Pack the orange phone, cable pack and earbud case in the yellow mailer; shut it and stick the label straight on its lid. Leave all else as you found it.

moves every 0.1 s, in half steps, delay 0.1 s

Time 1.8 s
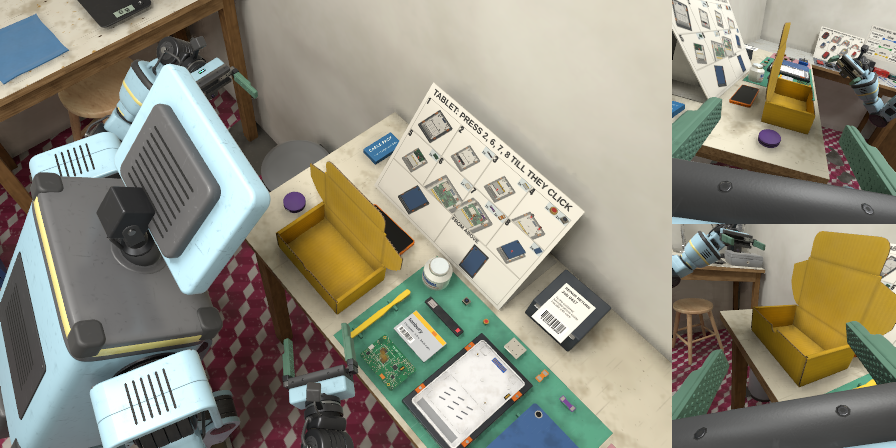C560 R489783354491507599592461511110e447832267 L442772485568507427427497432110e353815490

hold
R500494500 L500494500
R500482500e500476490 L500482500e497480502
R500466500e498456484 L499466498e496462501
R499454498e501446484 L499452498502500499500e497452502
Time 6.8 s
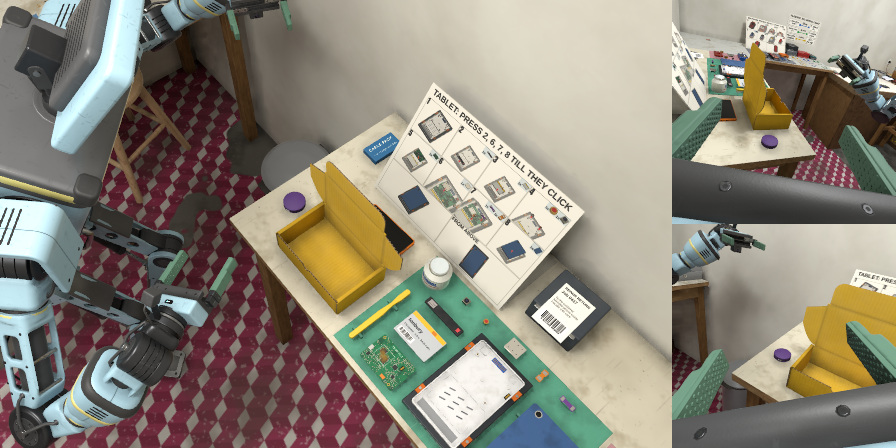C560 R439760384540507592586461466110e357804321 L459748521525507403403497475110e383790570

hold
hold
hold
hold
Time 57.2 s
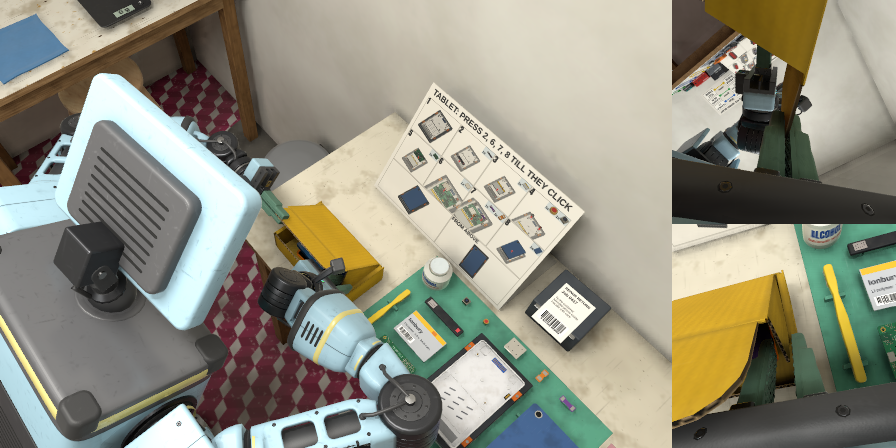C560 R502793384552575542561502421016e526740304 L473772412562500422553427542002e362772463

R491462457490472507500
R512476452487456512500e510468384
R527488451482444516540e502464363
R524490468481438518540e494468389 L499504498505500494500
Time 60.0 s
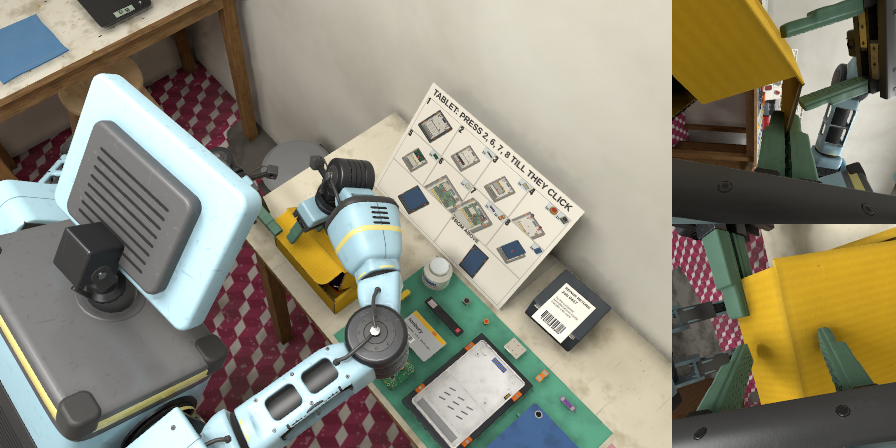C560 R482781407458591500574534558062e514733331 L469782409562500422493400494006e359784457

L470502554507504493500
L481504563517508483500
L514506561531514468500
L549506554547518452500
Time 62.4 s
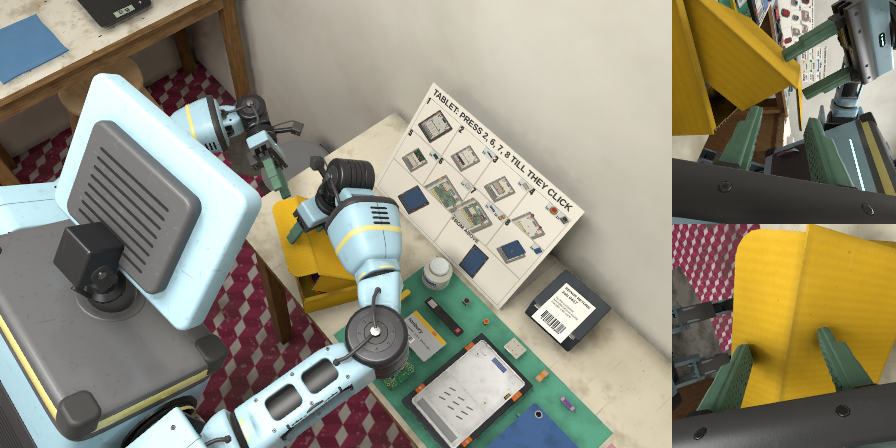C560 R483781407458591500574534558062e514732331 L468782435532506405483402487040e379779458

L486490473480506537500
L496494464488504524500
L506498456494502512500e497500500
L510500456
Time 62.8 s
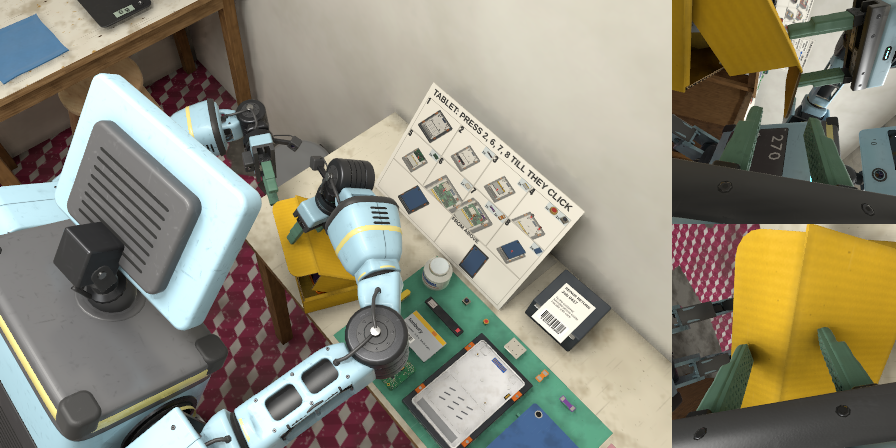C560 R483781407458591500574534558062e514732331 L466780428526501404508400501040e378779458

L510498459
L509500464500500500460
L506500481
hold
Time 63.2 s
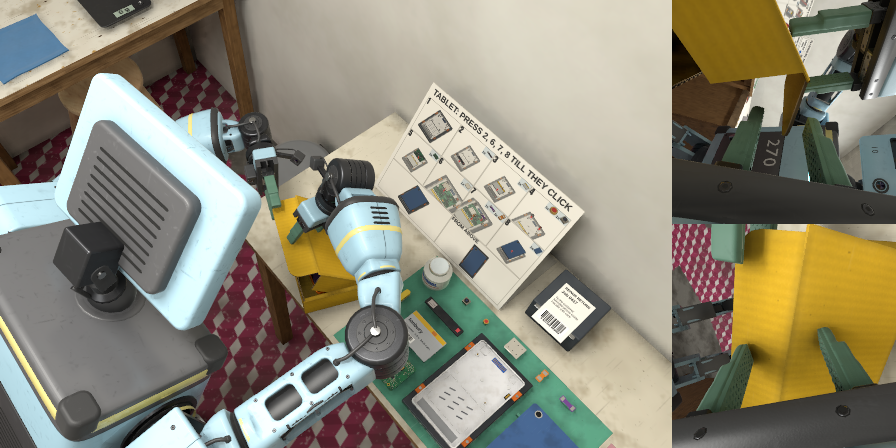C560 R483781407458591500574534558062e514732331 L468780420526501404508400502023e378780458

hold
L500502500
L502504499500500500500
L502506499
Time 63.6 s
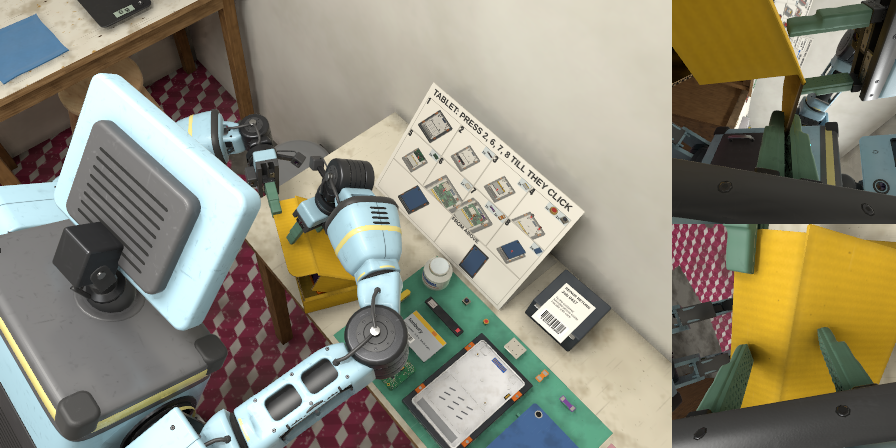C560 R482781407458591500574534558062e514732331 L468779420526500404508400502002e378780458

L499510496504496495500
L496516491505490489500
L496516488505486489500
L495512486505484489500
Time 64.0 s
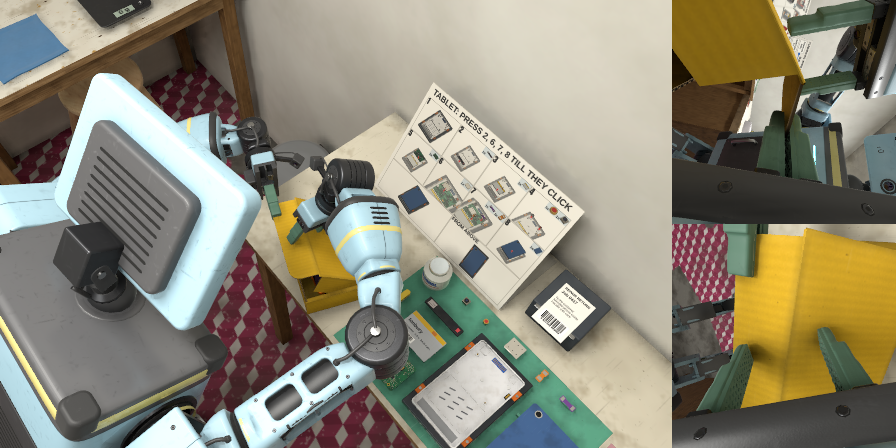C560 R483781407458591500574534558062e514732331 L467781418531500405502400501002e374782457

L498510484504482492500
L500508483502480496500
L502506482502480499500
L503502483500478500500
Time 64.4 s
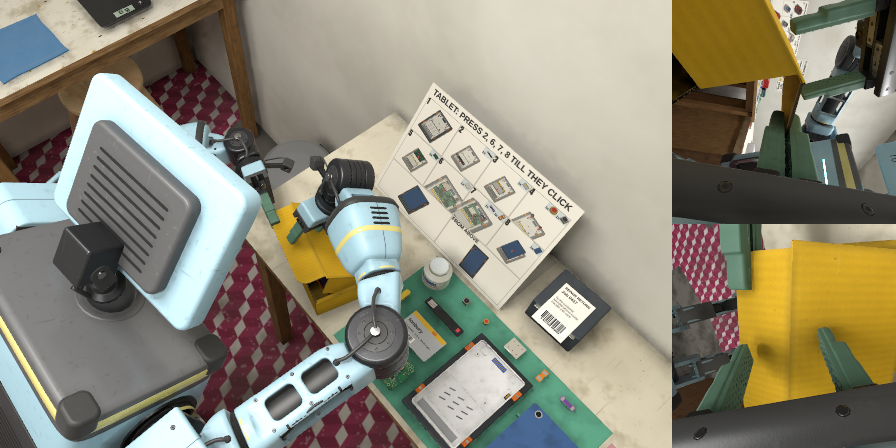C560 R483781407458591500574534558062e514732331 L467783414543500410497400498002e366784457

L506500484500478500500
L506498484498480501500
L507496485498482504500
L508496487498484504500
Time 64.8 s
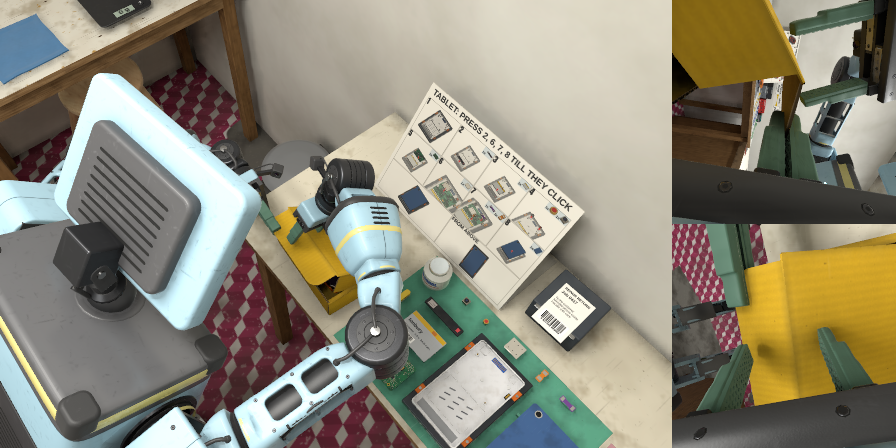C560 R483781407458591500574534558062e514732331 L468783411557500418498400498002e360784456

hold
L502500499500498500500
hold
hold
L501500502500500500524
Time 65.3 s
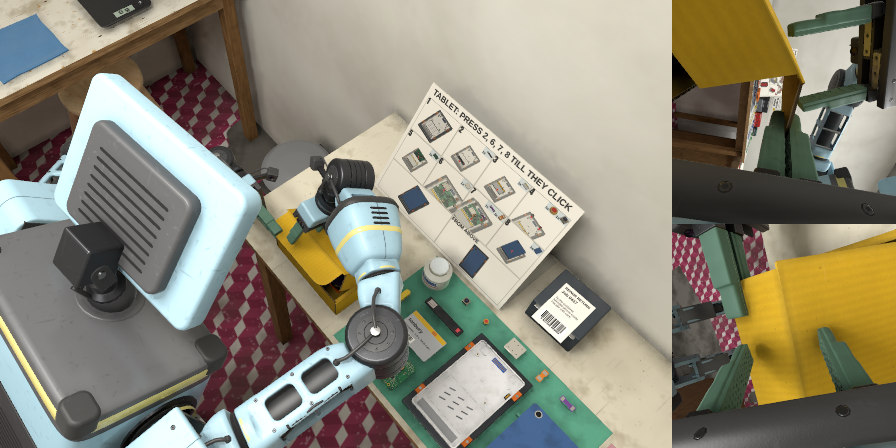C560 R483781407458591500574534558062e514732331 L469782409562500421499400499002e359785456

hold
L500500500
hold
hold
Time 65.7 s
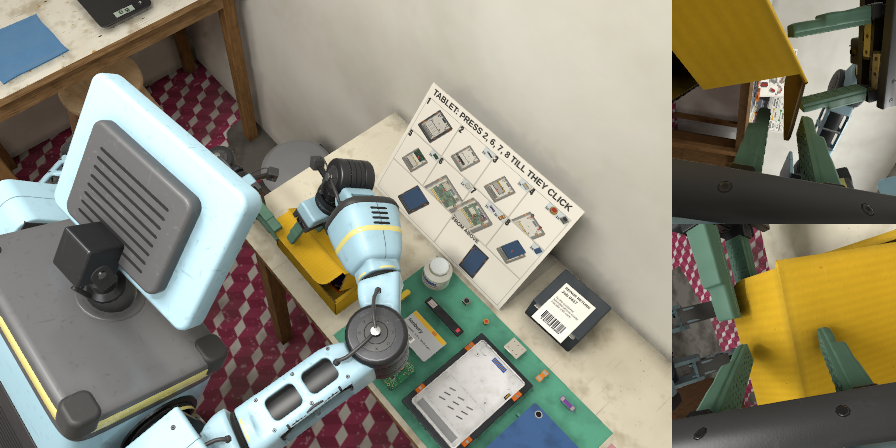C560 R483781407458591500574534558062e514732331 L469782409562500421499400499026e359785456

hold
L493500510
L478500531
L471502548505502496500
L474502560510504490500
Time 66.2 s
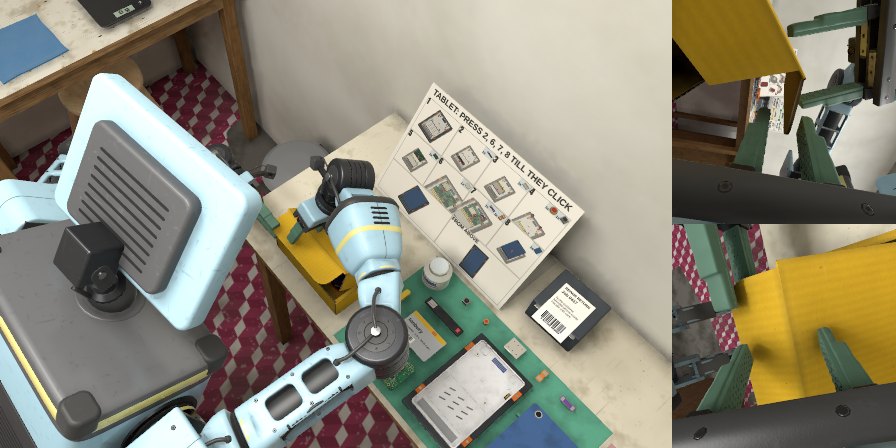C560 R483781407458591500574534558062e514732331 L466782414562501421498400498026e355783457

L498504563521510475500
L534506557540518456500
L561508550552522445500
L571510550556524440500
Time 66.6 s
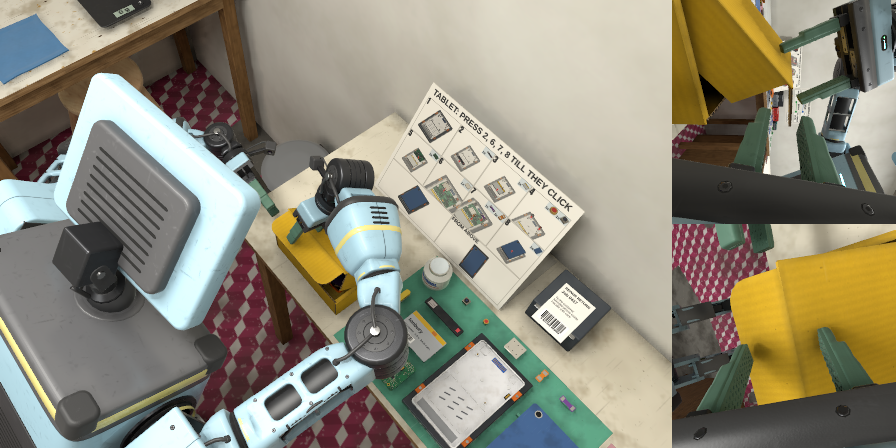C560 R483781407458591500574534558062e514732331 L467783426556503417479404482026e361784457

L574516545554524439474
L581524533557524439500
L588538516557524439500
L594550501557524439500
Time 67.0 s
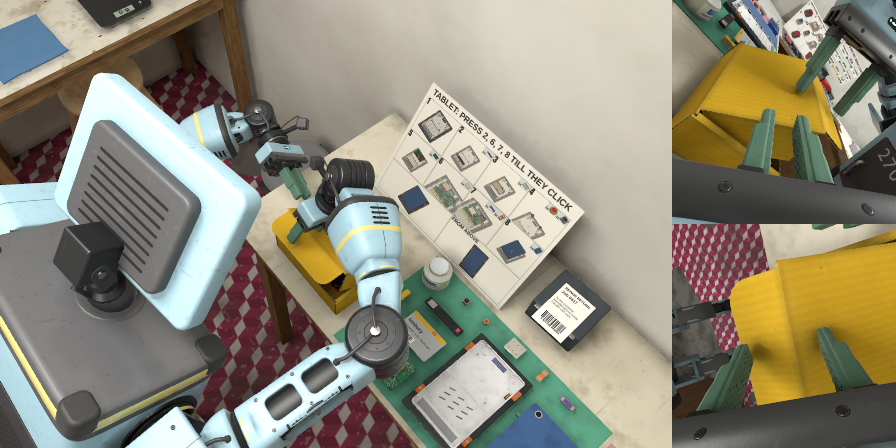C560 R483781407458591500574534558062e514732331 L485787436543518412430445455003e394781452

L590556492552522445500
L577550491543518454500
L560550484533512467500
L539554472519504482500
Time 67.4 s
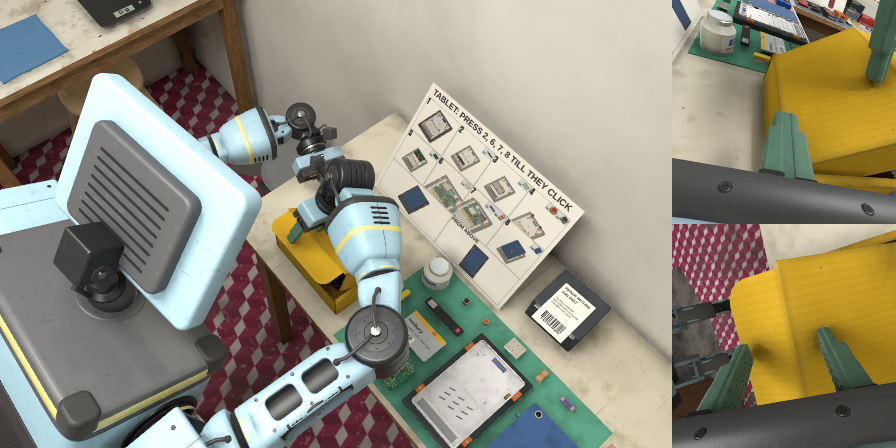C560 R483781407458591500574534558062e514732331 L503798434539532414410492456000e416774443

L518552467509500491500
L502536472503500498500
L496518481
hold
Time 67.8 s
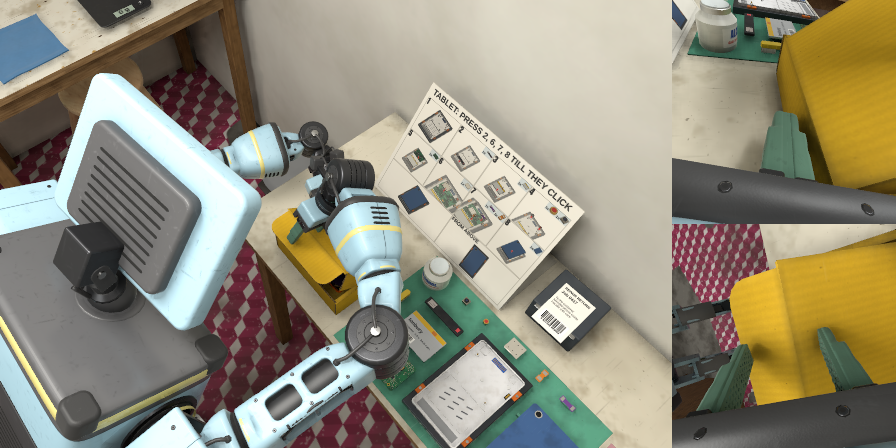C560 R483781407458591500574534558062e514732331 L506808427540535415410500457000e415778440

L500502500
hold
hold
R501510502516500481500
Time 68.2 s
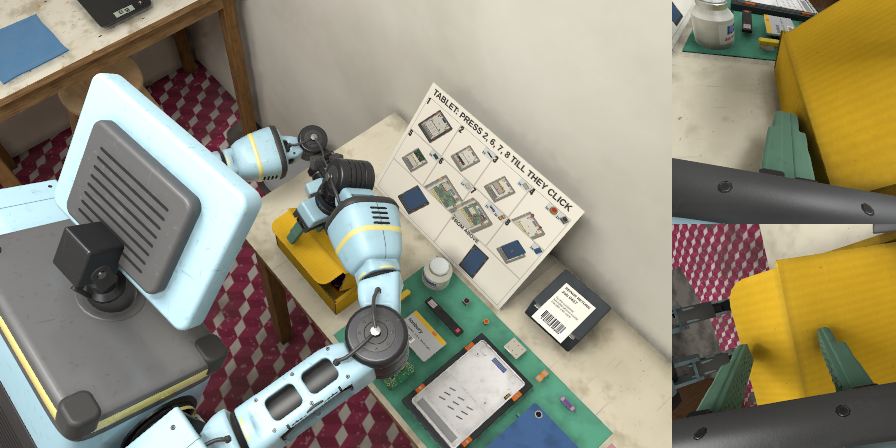C560 R483781407458591500574534558062e514732331 L506808427540535415410500457000e415779440

R504520505532502459500
R508524504540502449500
R509522506542500445491
R513518508541500448500
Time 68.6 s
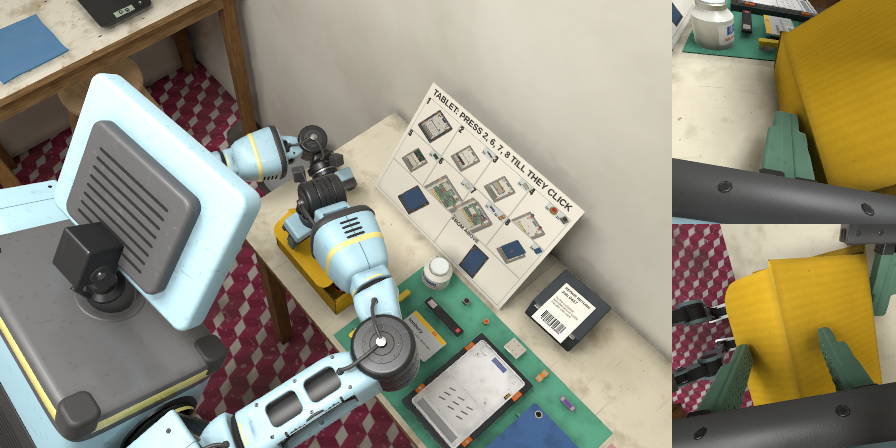C560 R484786408492596526579490561054e517725323 L506808427540535415410500457000e415779440

R515514511539500452489
R514514509531500458500
R510514507526500464490
R505518504524500468492
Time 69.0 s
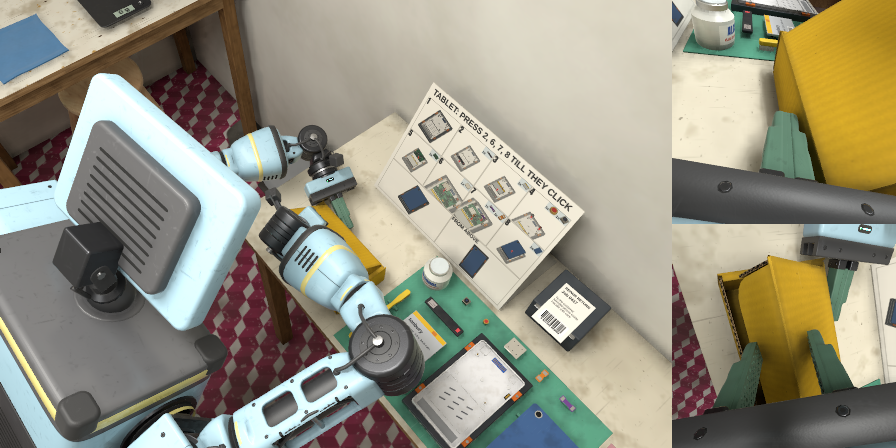C560 R486788410519586547571455554038e517721322 L506808427540535415410500457000e415779440

R499520498518500474500
R499516498511500485500
Re498498504
hold
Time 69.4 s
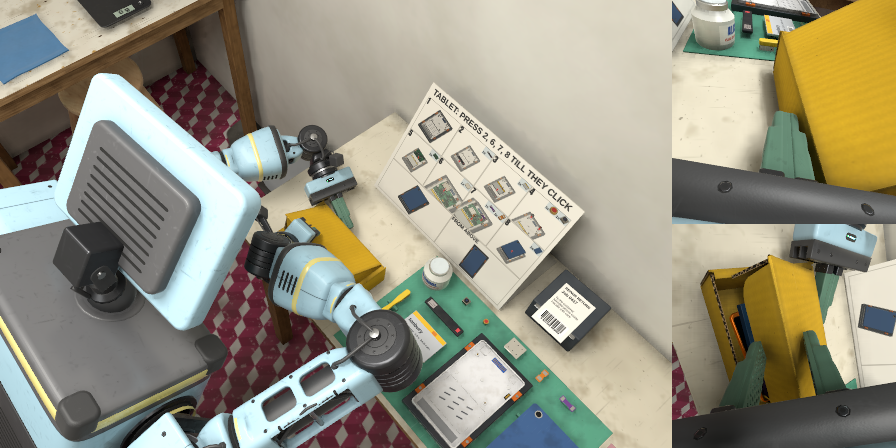C560 R485791409531576557562438548036e516722324 L506808427540535415410500457000e415779440

hold
hold
hold
R503512500505500494500
R498520497507500490500
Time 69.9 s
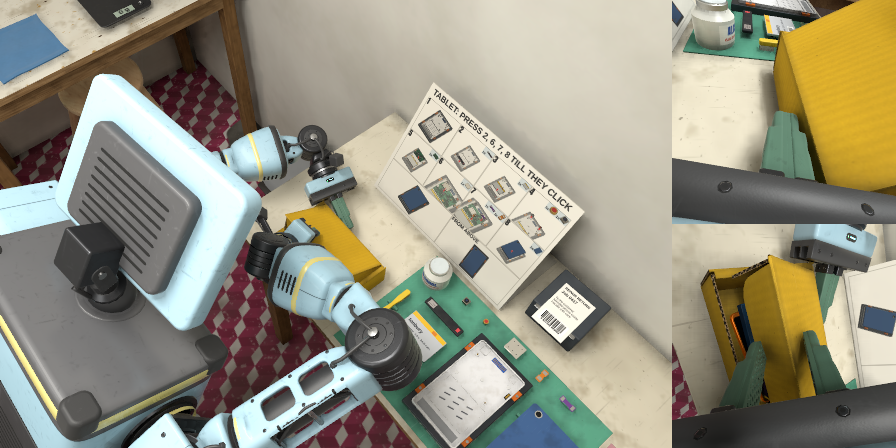C560 R485791409531576558562438548036e516722324 L506808427540535415410500457000e415779440

R495522496502502496500
R495518496493502507500
R494516495483500517500
R491514491477500526505
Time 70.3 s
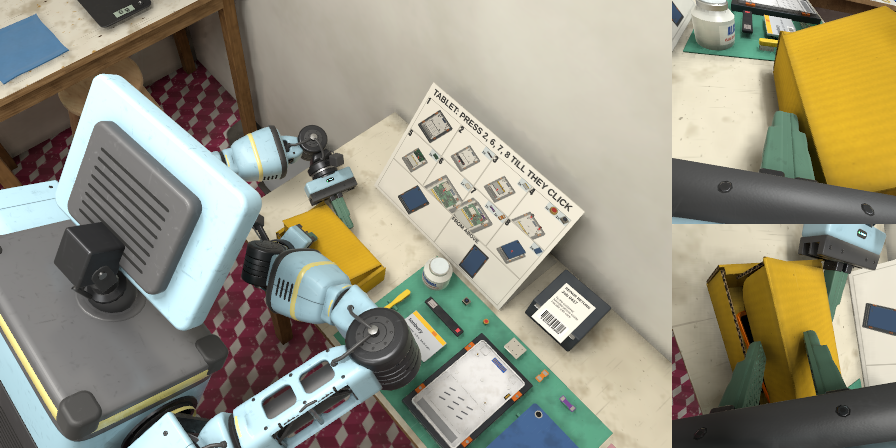C560 R483795408529578555564441550037e516724325 L506808427540535415410500457000e415779440

R490512490473502532500
R487514489473502534510e504500492 L498498501
R486514491477500529500 L493480515
R486514491482500523509 L485458531
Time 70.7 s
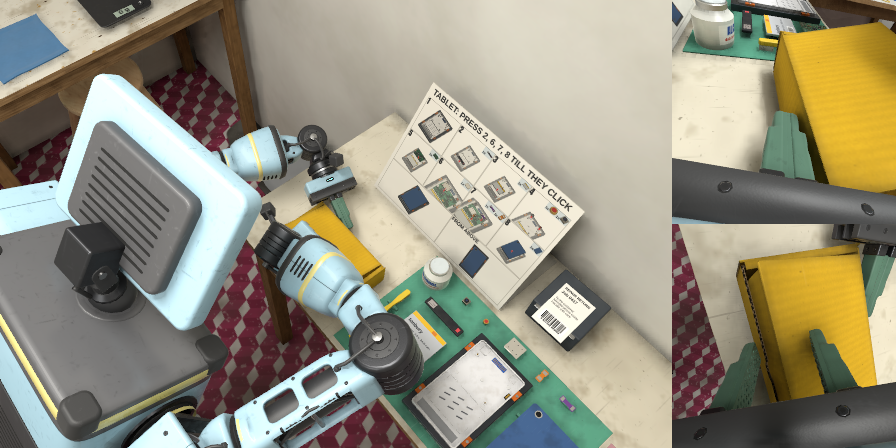C560 R480797406510591540575467557047e517725324 L505807428540535415410500457000e414779441

R485518489486500518500 L474442543504498502500
R489520491489500513507 L464440546507494507500
R494518495 L453452534514488512500e428484554
R498514497498500504500 L445468520519486516500
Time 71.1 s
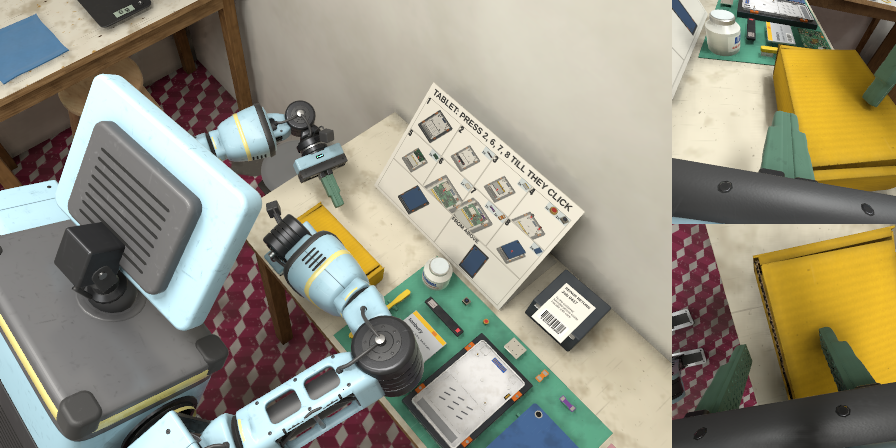C560 R478801404501594533577478560064e518728324 L498795437542542420412498453000e404775451

R498514497 L439474514522484516500
R499516498 L427472515527480520500
R499516498 L414468518532476527500
R499514498 L410466518534476527500
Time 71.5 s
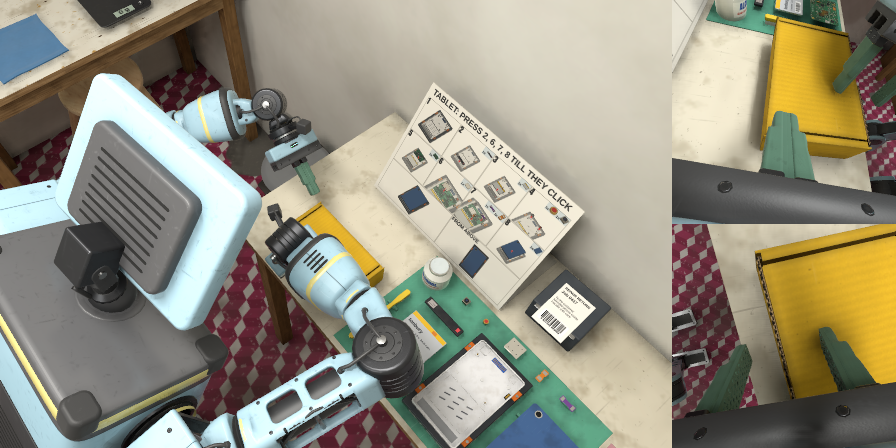C560 R478803404500594533578479560064e518730324 L482788440544565438421495439000e384769462

R500510500 L414468518533476525500
R500510500 L430474516525480521500
L452482512517488517500
L475492506510494510500
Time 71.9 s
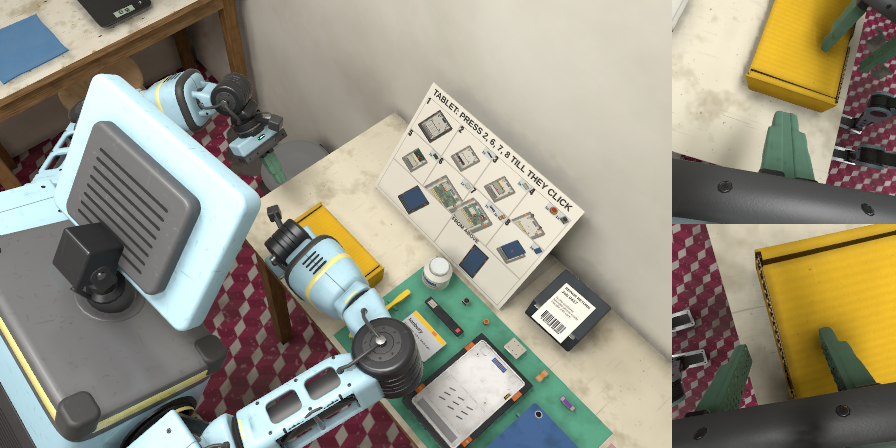C560 R478804404500594533578479559064e518730324 L466783444540582459432497427000e371760466

L492498503
hold
hold
hold
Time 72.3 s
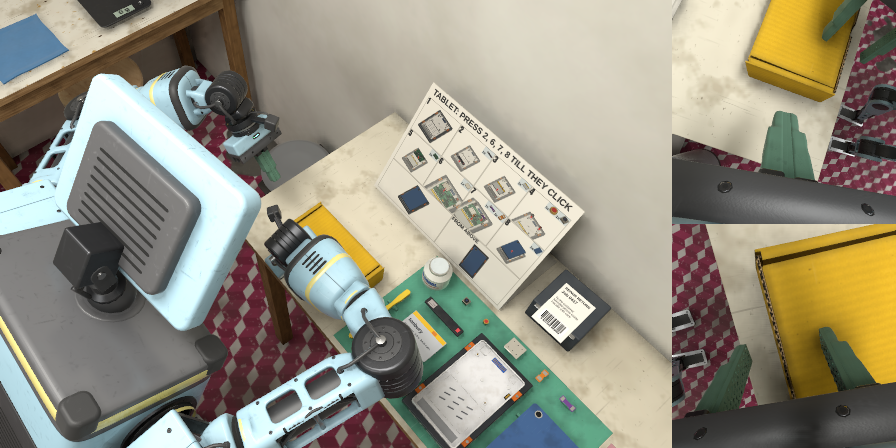C560 R478804404501594533578478559064e518730324 L465782444539583461432497426000e371759466

hold
R500484500
R505456496
R528430485
R552422470500500500482e517456438
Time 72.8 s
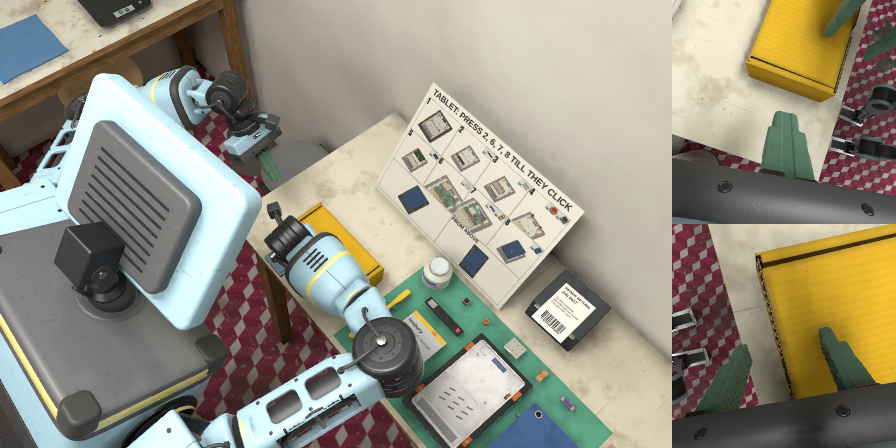C560 R479797403500594533578479560064e519726320 L465782444539583461432497426000e371759466

R576434455
R595452447
R604468442503500493500
R607474443508500487500
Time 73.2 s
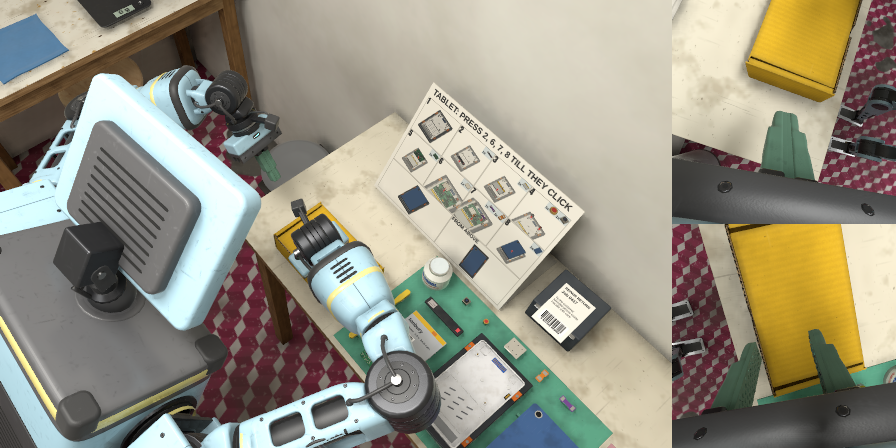C560 R497784393501594533578478559046e524722300 L465782444539583461432497426000e371759466

R608478444512502479500e510500401
R611480445516502474500e503500404
R611488445516502474500e500512404
R612496444516502474500e495520405
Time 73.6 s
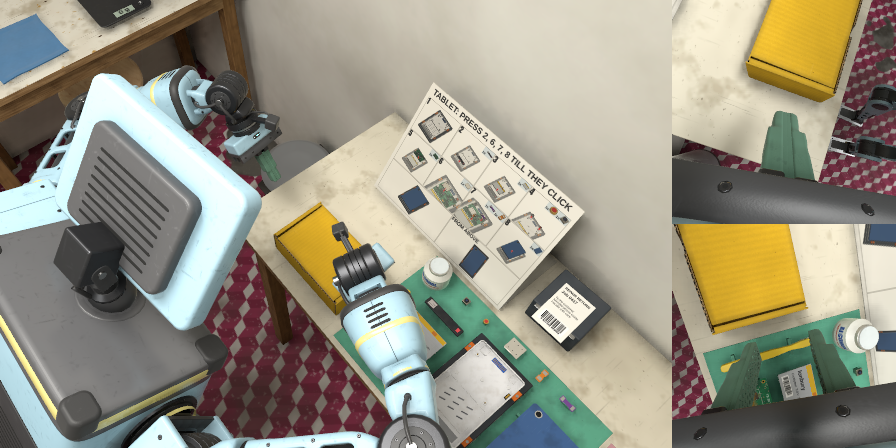C560 R518780382514590541574463556046e525722284 L465782444539583461432497426000e371759466

R611500442517502473500
R610500440517502473500
R608500437516502474500
R608500437515502472500
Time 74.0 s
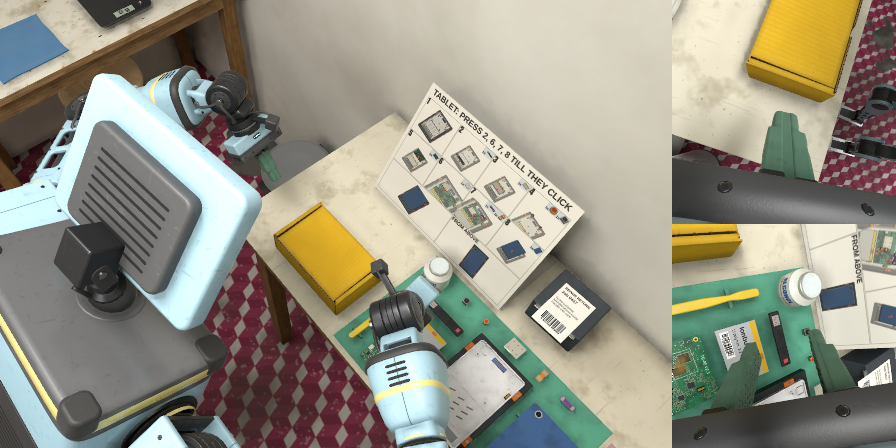C560 R545779367534578553563440548046e522730259 L465782444539583461432497426000e371759466

R609500439517504473500e475528432
R609502439517504473500e476522443
R611506442517502473500
R611514449517502473500
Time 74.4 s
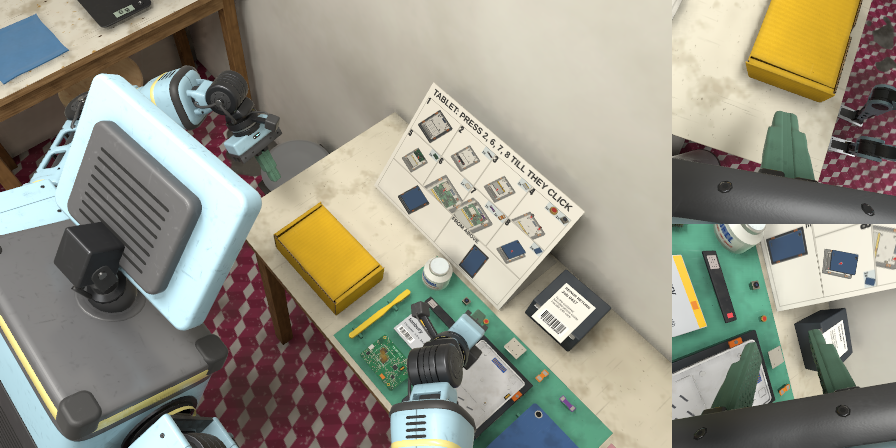C560 R566779354548564559552424540046e518735248 L465782444539583461432497426000e371759466

R607524464516502474500
R596530480514502478500
R569530497511502485500
R543526508507500490500
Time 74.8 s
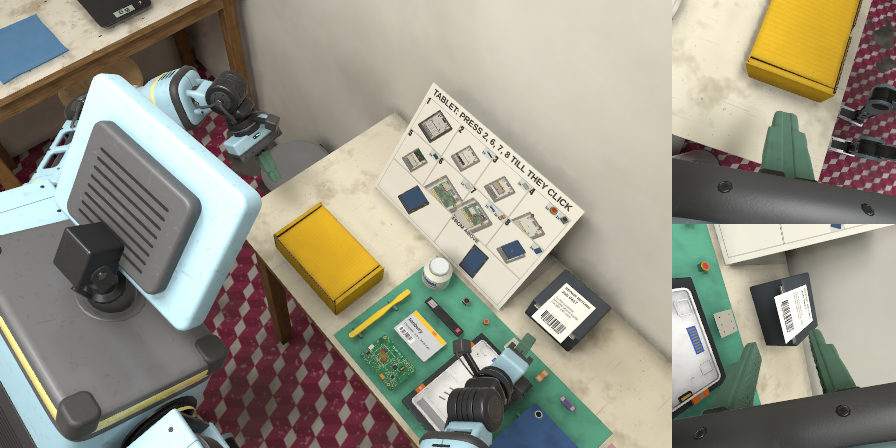C560 R591785345560546565535411529046e518742247 L465782444539583461432497426000e371759466

R520516508
R505504504
hold
hold
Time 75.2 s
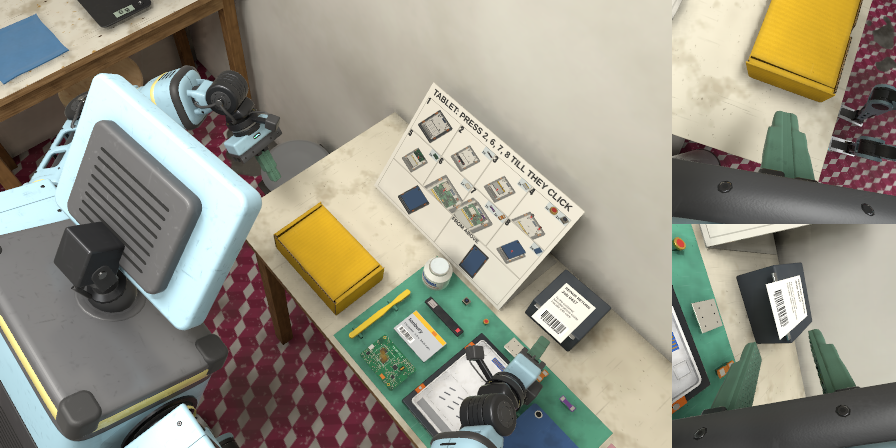C560 R595788346562542567532409528046e519743249 L465782444539583461432497426000e371759466

R514512519
R528522539
R533528550
R535526549
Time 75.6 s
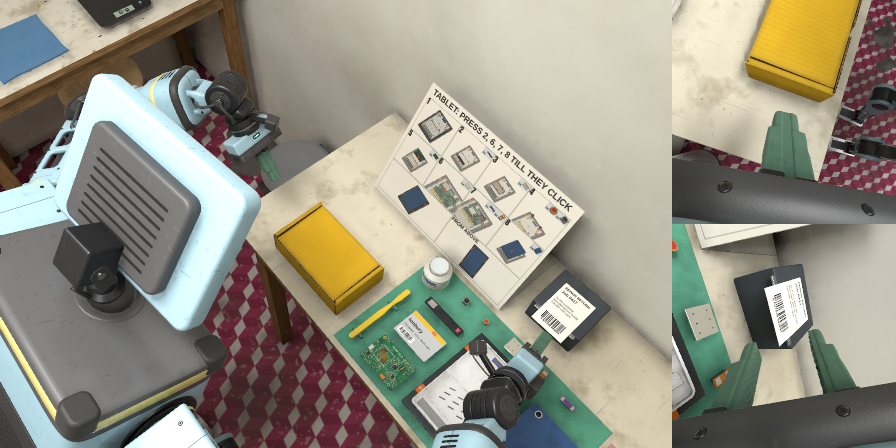C560 R599791352561542567532409528046e522745258 L465782444539583461432497426000e371759466

R534524544e518504563
R531522539
R526518533
R522518524
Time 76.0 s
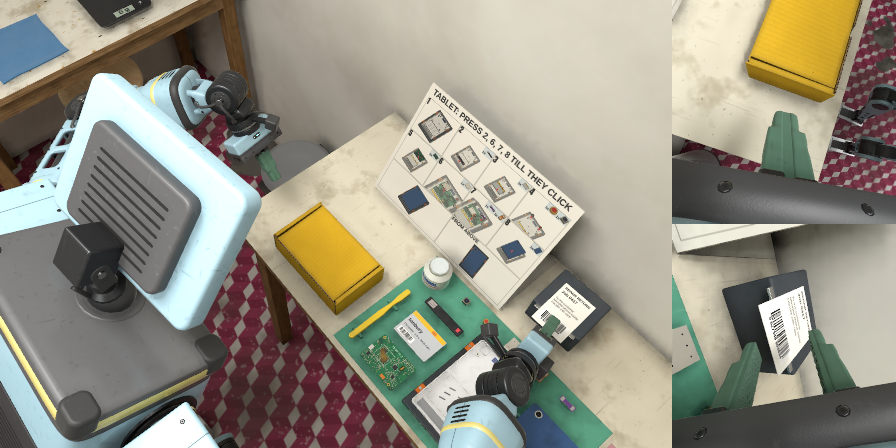C560 R606795360561542567532409527046e525746268 L465782444539583461432497426000e371759466

R514506512
hold
hold
R500500500500500500460
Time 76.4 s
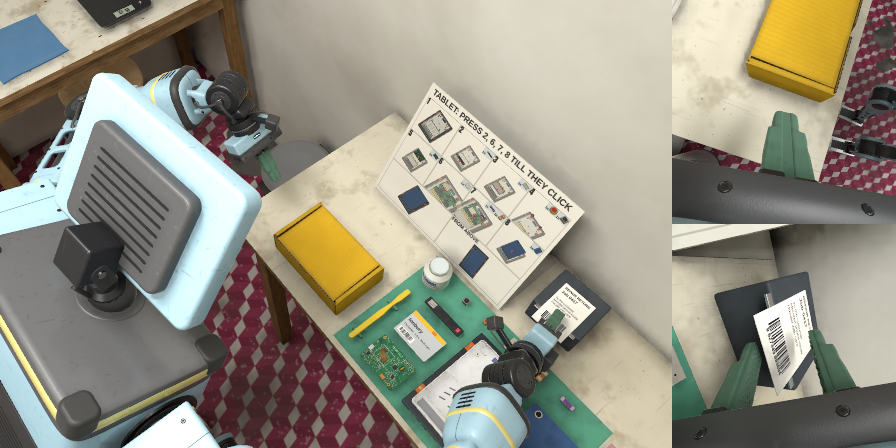C560 R609797364562542567532409528046e526747274 L465782444539583461432497427000e371759466

R500502500500500500460
R500500500500500500460
hold
hold
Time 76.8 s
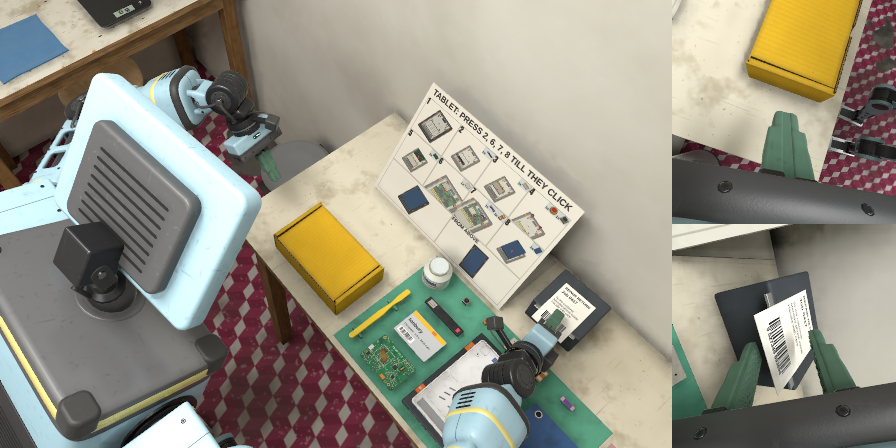C560 R609797364562542567532409528039e526747274 L465782444539583461432497427000e371759466

R500500500500500500461
hold
hold
hold
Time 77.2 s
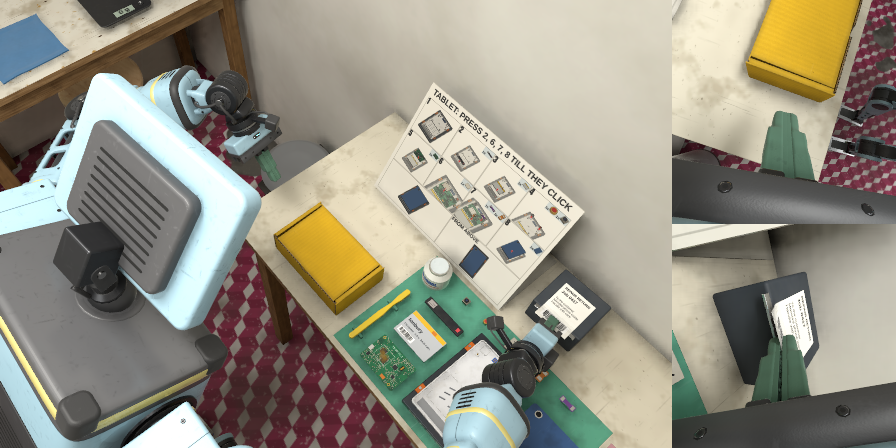C560 R609797364562542567532409527000e526747274 L465782444539583461432497426000e371759466

hold
R494490499
R490478497
R491466494
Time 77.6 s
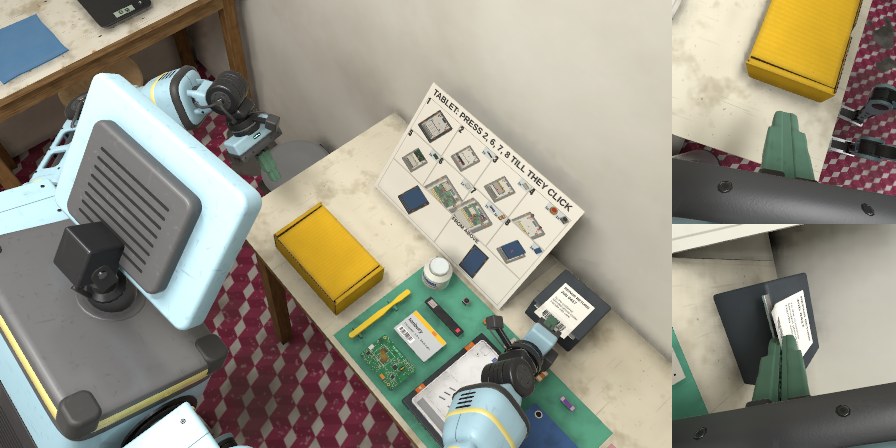C560 R608795363562542567532409527000e526746272 L465782444539583461432497427000e371759466

R490466493
R487464489
R484464484 L500500500
R480462482
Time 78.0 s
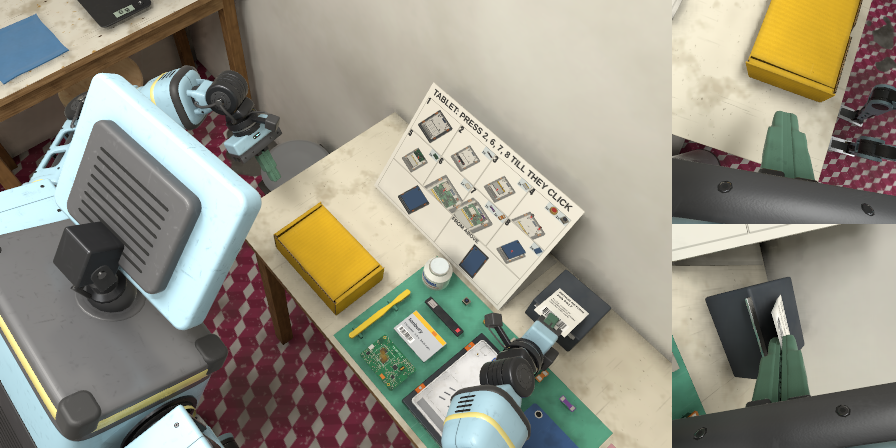C560 R606788361562542567532409527000e526742269 L465782444539583461432497427000e371759466

R477462482
R478462484
R476462483
R467454485e485472466 Le500502500
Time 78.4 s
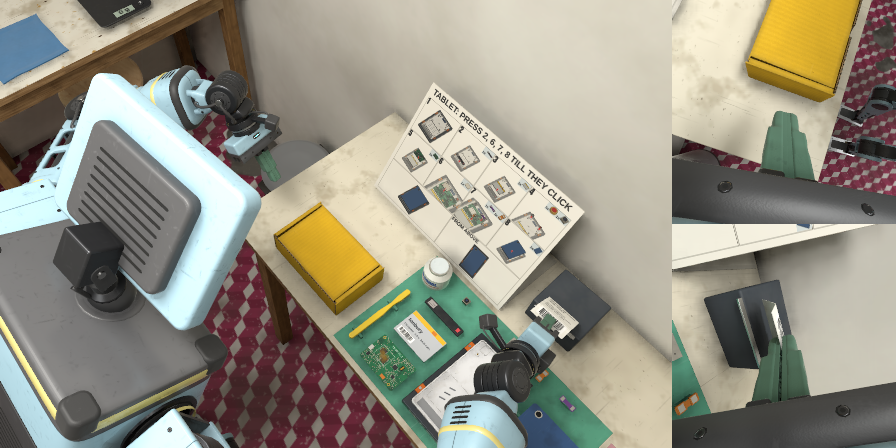C560 R601780358562542567532409527000e524737262 L465782444539583461432497427000e371759466

R456444490
R448430503
R446420514
R446416524
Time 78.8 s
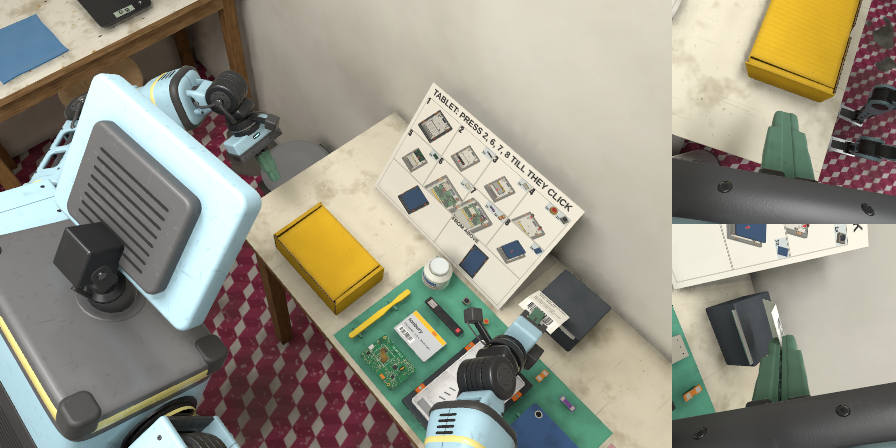C560 R589764357562542567532409527000e520730253 L465782444539583461432497427000e371759466

R445418533e495464504
R443424537
R436428538
R428440540
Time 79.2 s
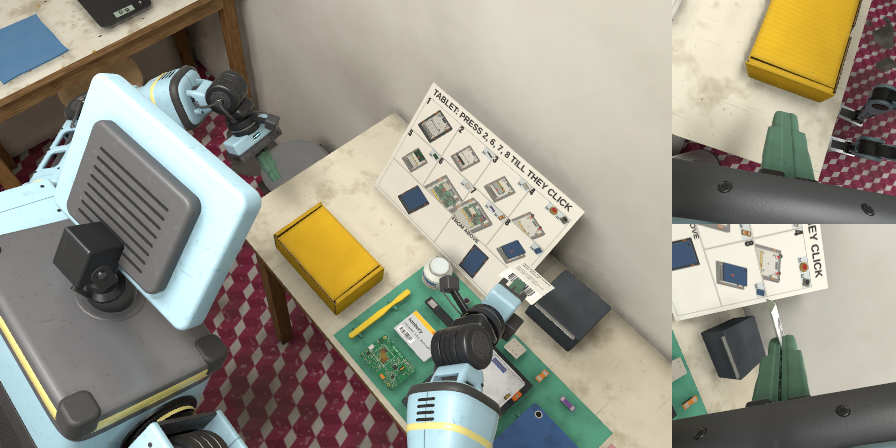C560 R576747365562542567532409527000e519723255 L465782444539583461432497427000e371759466

R421448545e507484530
R415460546499502498500e507482534
R411472544e505474538
R408480544500500500500e503468542
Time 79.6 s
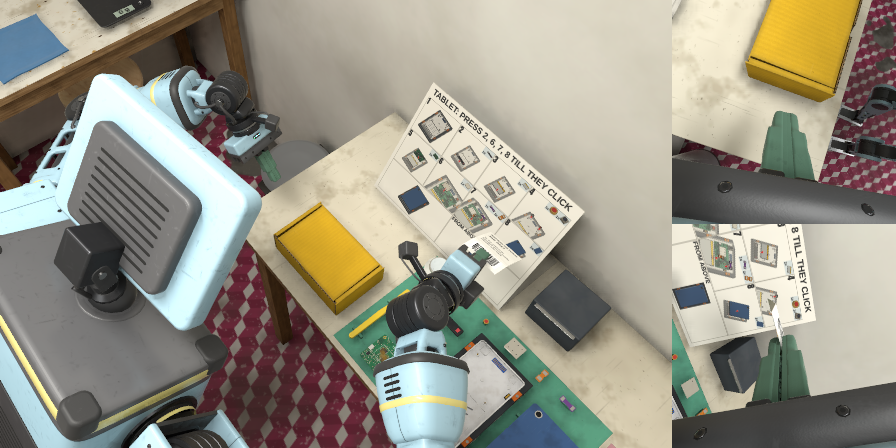C560 R558737375562542566532409528000e520719262 L465782444539583461432497426000e371759466

R408488544
R407496545500500500500
R406504543
R406508543e499470570
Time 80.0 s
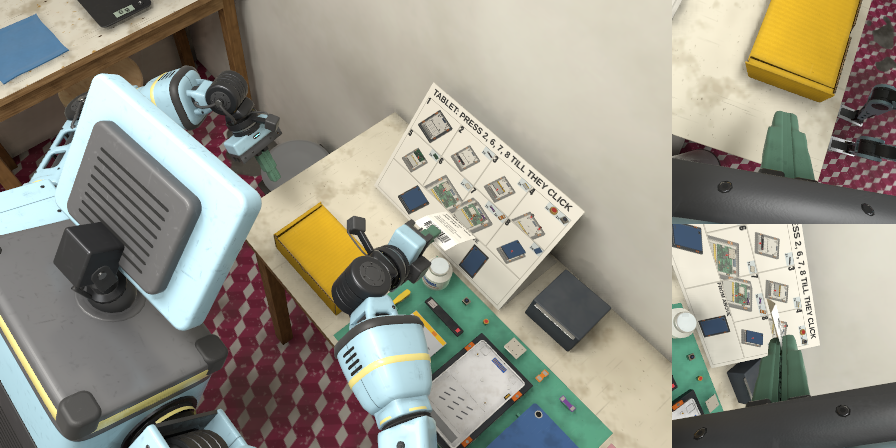C560 R537736385562542566532409527000e521713274 L465782444539583461432497427000e371759466

R407512542500502500500e495466575
R407520542e492472585
R409528541e490482589
R415538539e488490590
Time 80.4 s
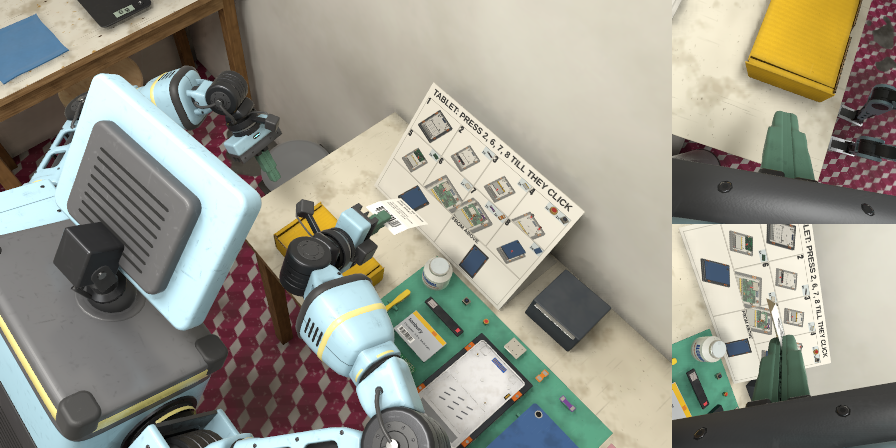C560 R516740394563542565533409527000e520707292 L465782444539583461432497426000e371759466

R419550538e485498595
R426564534
R435576530e484524591
R449584525e479524584
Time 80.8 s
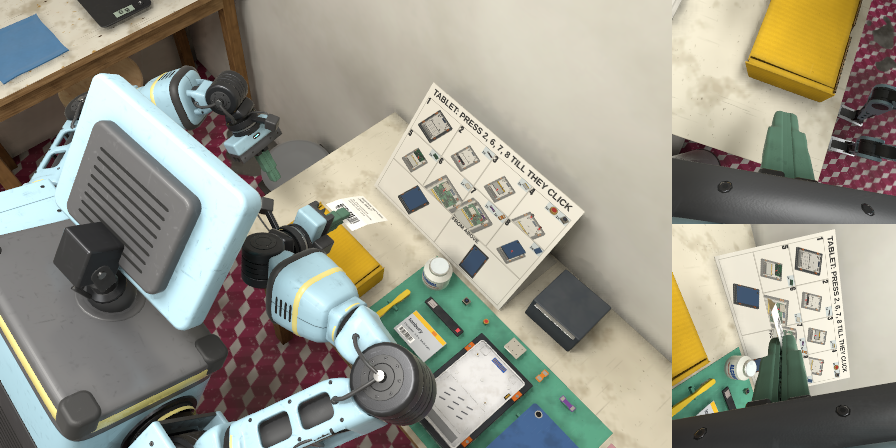C560 R500754402563542565533409527000e516709312 L465782444539583461432497427000e371759466

R458590520e479532577
R463594517
R469590515500500500500
R478572511
